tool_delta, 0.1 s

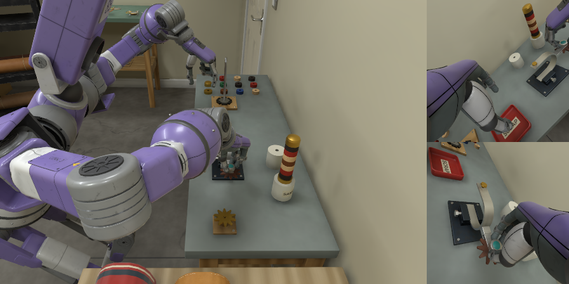R 59 533 627, 0 100 0, 65 -1 76, 17, tips 16 30 124, 24 63 125, 6 63 125, -10 42 56. L -27 407 896, 0 100 0, -97 0 24, 38, tips 15 -10 125, 15 -83 125, 6 -43 75, -10 -40 66. Base. Camera 629, 1 59 81, 100 -2 0

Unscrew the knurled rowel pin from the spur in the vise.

R500501499500500500486t500502500m500499500r500500500 L500500500500500500501t500500500i500500500m500500500r500500499 B500500500
